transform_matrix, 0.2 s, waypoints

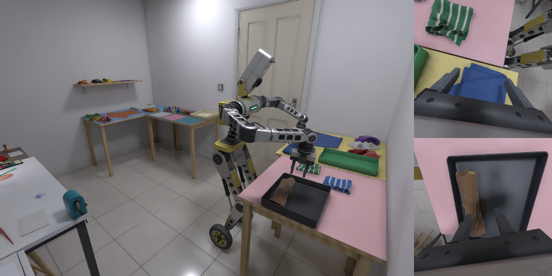R 491 -230 895, -10 -1 -99, 98 19 -10, 49. L 335 310 850, 1 -55 -84, -100 -2 0, 100. Base. Camera 700 -1240 1429, -59 73 -34, 78 62 -2
right matrix: -0.192 0.976 -0.102 0.491 0.981 0.192 -0.009 -0.230 0.011 -0.102 -0.995 0.895; gripper: 0.049
left matrix: 0.015 -1.000 0.007 0.335 -0.837 -0.016 -0.547 0.310 0.547 0.002 -0.837 0.850; gripper: 0.100
base: 0.000 0.000 0.000

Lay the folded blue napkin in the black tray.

right matrix: -0.192 0.976 -0.102 0.491 0.981 0.192 -0.008 -0.230 0.011 -0.102 -0.995 0.895
left matrix: 0.015 -1.000 0.007 0.335 -0.837 -0.016 -0.547 0.310 0.547 0.003 -0.837 0.850
base: 0.008 0.000 0.016
